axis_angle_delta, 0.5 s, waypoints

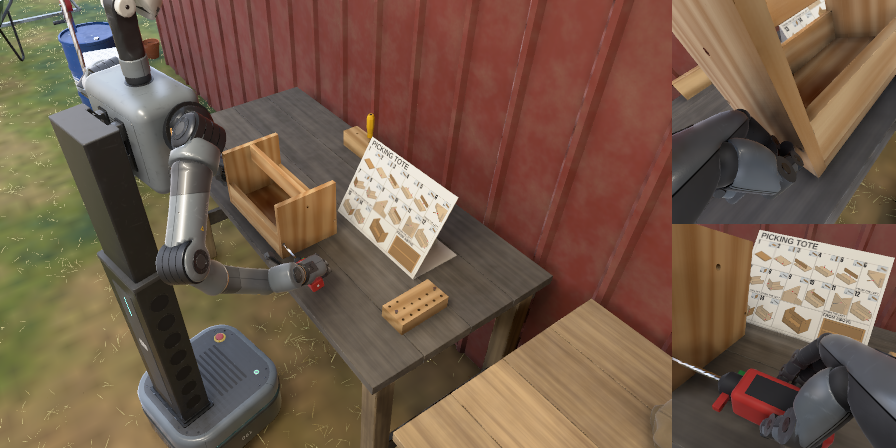R 273 -319 851, 22 41 -88, 97 -17 17, 35, tips 20 20 124, 26 71 125, 6 71 124, -15 71 121. L 385 247 827, -15 -19 -97, -81 58 1, 0, tips 38 -65 101, 25 -45 63, 6 -41 65, -13 -38 59. Base. Camera -481 -1199 2048, 53 54 -66, 70 -71 -1

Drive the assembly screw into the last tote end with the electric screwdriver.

right position: 0.0 -0.6 -0.1; rotation: 0.25 -0.96 -0.09 1.1; gripper: 2.0; thumb: 1.0 5.4 -3.1; index: -0.3 -3.1 -1.2; middle: 0.0 -1.5 -0.4; ring: -0.2 -0.6 -0.1
left position: 0.0 -0.1 0.0; gripper: 0.1; thumb: -0.1 -0.3 -0.2; index: 0.0 0.1 0.0; middle: 0.0 0.0 0.0; ring: 0.0 0.0 0.0
base: 0.0 0.0 0.0
